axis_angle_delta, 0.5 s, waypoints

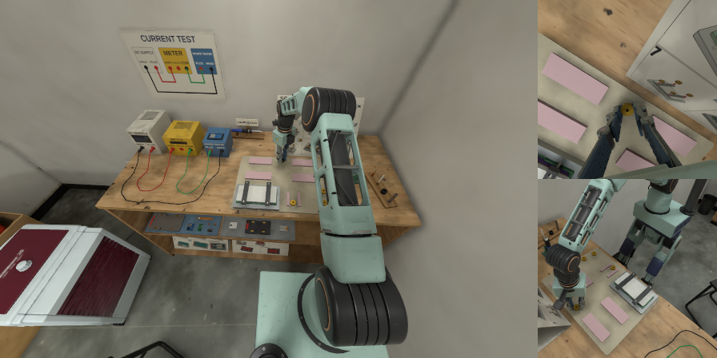R 664 98 33, 0 0 -100, 73 -68 0, 24. Base. Camera -4 138 690, 63 3 -78, 4 -100 0

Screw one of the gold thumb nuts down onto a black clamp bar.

position: -0.6 0.6 2.8; rotation: 0.00 -0.01 1.00 3.9; gripper: 1.5
